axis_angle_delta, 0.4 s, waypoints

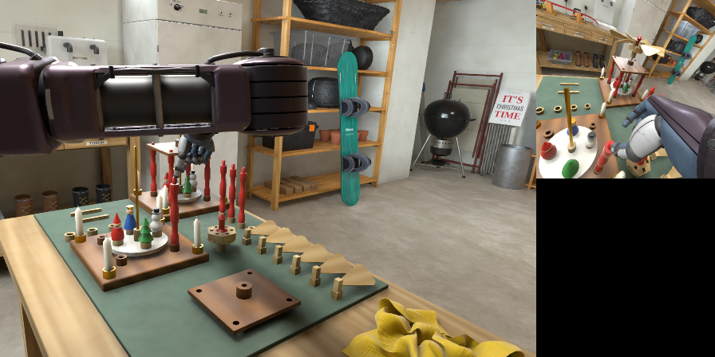R 497 -141 207, -11 33 -94, 95 30 -1, 18, tips 12 18 105, 12 60 106, 5 37 62, -8 34 56, -18 33 50. Base. Camera -209 -584 422, 91 32 -26, 34 -94 6

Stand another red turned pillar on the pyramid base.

position: 8.4 -2.2 0.8; rotation: -0.02 -0.03 -1.00 14.8; gripper: 1.8; thumb: 0.0 0.0 0.0; index: 0.0 0.0 0.0; middle: 0.0 0.0 -0.1; ring: 0.0 0.0 0.0; little: 0.1 0.0 -0.1
base: 0.0 0.0 0.0
